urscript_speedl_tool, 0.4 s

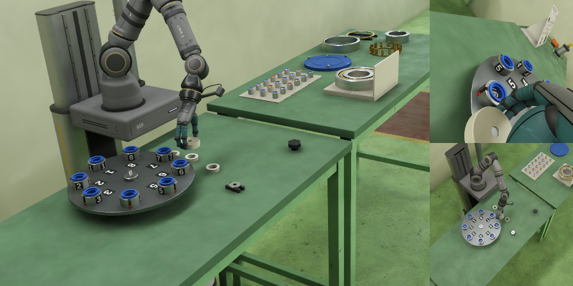R -137 675 1540, 0 100 0, -47 0 -88, 52, tips 13 6 105, 20 70 105, 5 70 105. Base. Camera 783, -4 41 91, 100 9 0

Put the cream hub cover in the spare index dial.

speedl(in_tool([-0.102, 0.226, 0.000, 0.01, 0.00, 0.58]), a=5)
rq_move(138)
set_thumb([-0.004, -0.001, 0.000])
set_index([0.000, 0.000, 0.000])
set_middle([0.000, 0.000, 0.000])
set_base([0.000, 0.000, 0.000])
